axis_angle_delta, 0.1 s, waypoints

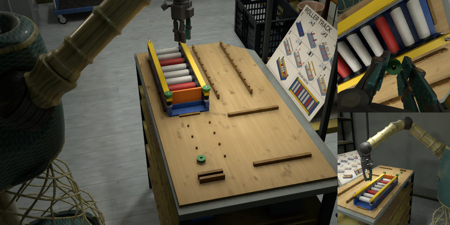R 755 108 171, -1 -2 -100, 86 51 -2, 25. Base. Camera 11 -1339 989, 33 73 -60, 89 -45 -5

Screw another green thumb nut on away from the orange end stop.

position: 3.1 7.1 -0.5; rotation: 0.25 -0.46 0.85 0.9; gripper: 0.0
base: 0.0 0.0 0.0
